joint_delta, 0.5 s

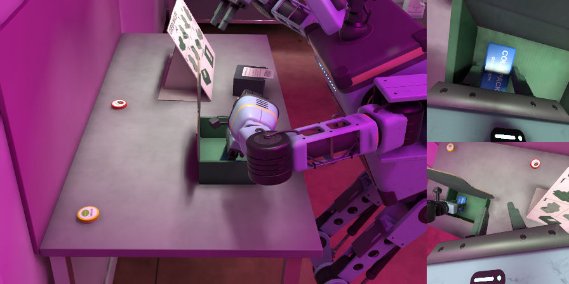R joints 122 62 -49 123 97 -99 38, 441 -263 338, 51 24 -82, 41 -91 -1, 40. L joints 113 22 -98 119 62 -86 96, 444 40 24, 34 -1 -94, -5 -100 0, 56. Torso joints 404. Base. Camera 583 1260 888, -7 -84 -54, -100 8 2

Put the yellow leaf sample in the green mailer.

R500500500500500500500500 L495501498497497504498515 B500500500
